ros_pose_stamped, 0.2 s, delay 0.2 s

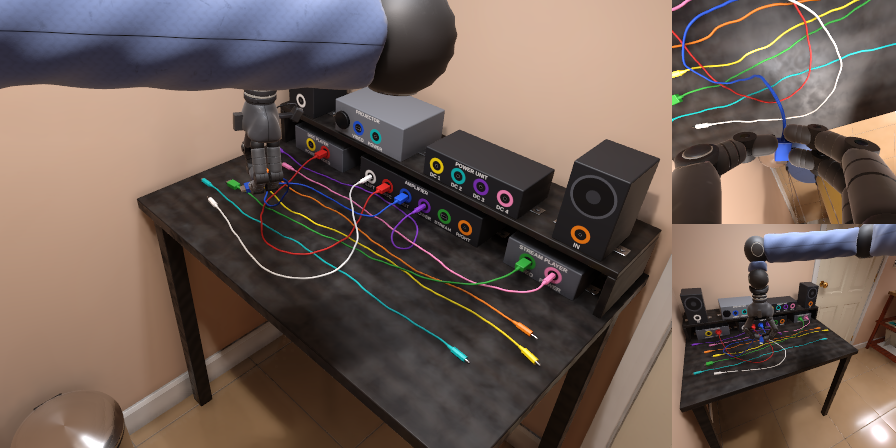R 548 -616 165, -7 9 -99, -96 -28 4, 9, tips 0 -19 159, 15 9 160, -15 16 160. Base. Camera -411 -650 775, 80 -10 -60, -12 -99 1
pose: {position: {x: 0.5483, y: -0.6165, z: 0.1650}, orientation: {x: -0.797, y: 0.601, z: 0.052, w: 0.015}}
gripper: {position: 0.0087}
thumb: {thumb_x: 0.0000, thumb_y: -0.0185, thumb_z: 0.1589}
index: {index_x: 0.0152, index_y: 0.0088, index_z: 0.1605}
middle: {middle_x: -0.0152, middle_y: 0.0165, middle_z: 0.1605}
base: {forward: 0.0000, left: 0.0000, turn_left: 0.000}

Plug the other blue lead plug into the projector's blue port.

pose: {position: {x: 0.5680, y: -0.6259, z: 0.1787}, orientation: {x: -0.697, y: 0.716, z: 0.048, w: 0.021}}
gripper: {position: 0.0000}
thumb: {thumb_x: 0.0000, thumb_y: -0.0018, thumb_z: 0.1485}
index: {index_x: 0.0152, index_y: -0.0046, index_z: 0.1525}
middle: {middle_x: -0.0152, middle_y: 0.0023, middle_z: 0.1532}
